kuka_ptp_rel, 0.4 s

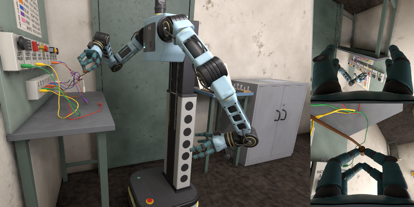R joints 43 24 -52 122 41 -74 -73, 458 57 1062, 44 60 -67, -81 59 0, 7, tips 19 -12 130, 19 11 130, -19 5 128, -19 -5 128. L joints -13 50 -118 43 67 98 -97, 3 365 724, 64 -67 -39, 68 72 -12, 112, tips 19 66 131, 19 -66 131, -19 -66 131, -19 66 131. Torso joints 760. Base. Camera 467 991 1101, -36 -90 -24, -93 37 2

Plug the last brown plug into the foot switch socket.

R: GRIP(0.0)
R: SET_middle({middle_x 0.0, middle_y -1.2, middle_z -0.7})
